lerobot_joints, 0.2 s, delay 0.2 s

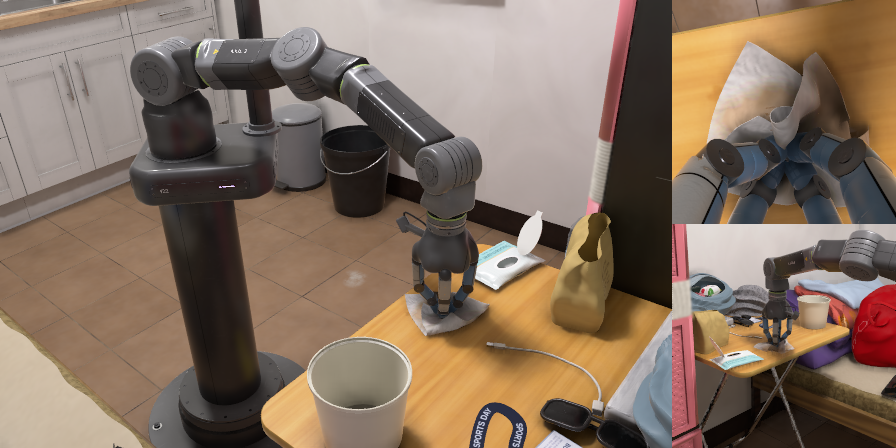R joints -65 80 -54 45 -124 -74 128, 481 478 18, 0 0 -100, 17 98 0, 0, tips 0 -7 147, 10 2 148, 2 8 149, -7 -1 149. Camera 1303 297 648, -87 1 -49, 5 100 -6
{"j1.pos": -65.0, "j2.pos": 79.8, "j3.pos": -54.4, "j4.pos": 44.7, "j5.pos": -123.5, "j6.pos": -74.2, "j7.pos": 128.4, "grip.pos": 0, "thumb_x.pos": 0.0, "thumb_y.pos": -7.2, "thumb_z.pos": 147.4, "index_x.pos": 10.4, "index_y.pos": 1.8, "index_z.pos": 147.7, "middle_x.pos": 1.6, "middle_y.pos": 8.4, "middle_z.pos": 148.8, "ring_x.pos": -7.3, "ring_y.pos": -0.8, "ring_z.pos": 149.3}

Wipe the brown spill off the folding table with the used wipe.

{"j1.pos": -66.5, "j2.pos": 77.3, "j3.pos": -54.5, "j4.pos": 52.9, "j5.pos": -123.2, "j6.pos": -71.5, "j7.pos": 123.3, "grip.pos": 0, "thumb_x.pos": 0.0, "thumb_y.pos": 20.4, "thumb_z.pos": 127.5, "index_x.pos": -28.7, "index_y.pos": 0.0, "index_z.pos": 117.1, "middle_x.pos": -0.3, "middle_y.pos": -31.4, "middle_z.pos": 115.1, "ring_x.pos": 32.5, "ring_y.pos": -0.3, "ring_z.pos": 115.4}
